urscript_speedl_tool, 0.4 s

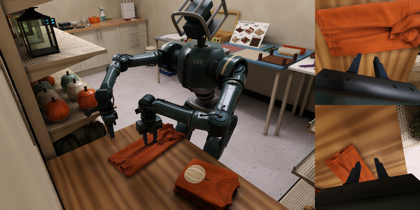R -267 639 881, 1 100 -1, -44 1 90, 39. L -69 651 815, -1 100 0, 91 0 41, 35. Base. Camera 1551, -3 49 87, 100 6 0

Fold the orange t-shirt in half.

speedl(in_tool([0.016, -0.040, 0.029, 0.06, -0.11, 0.68]), a=5) # right
rq_move(164) # right
speedl(in_tool([-0.030, -0.079, 0.016, 0.01, 0.12, -0.20]), a=5) # left
rq_move(166) # left
set_base([0.000, 0.000, 0.000])
